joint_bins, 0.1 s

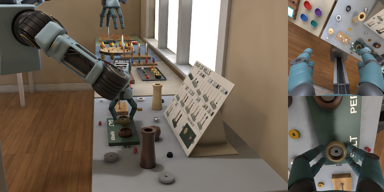R joints 41 42 -62 104 -125 90 89, 431 -174 49, 0 0 -100, -80 60 0, 52, tips 19 -34 130, 19 34 131, -19 34 131, -19 -34 131. L joints 122 12 -109 60 -58 97 -46, 540 75 412, 0 0 -100, 0 -100 0, 112, tips 19 66 131, 19 -66 131, -19 -66 131, -19 66 131. Torso joints 753. Base. Camera -269 -1203 542, 59 75 -31, 79 -62 1

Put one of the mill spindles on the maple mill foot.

128 128 129 129 129 129 128 122 128 128 128 128 128 128 128 128 128 128 128 128 128 128 128 128 128 128 128 255 128 128 128 128 128 128 128 128 128 128 128 128 128 128 128 128
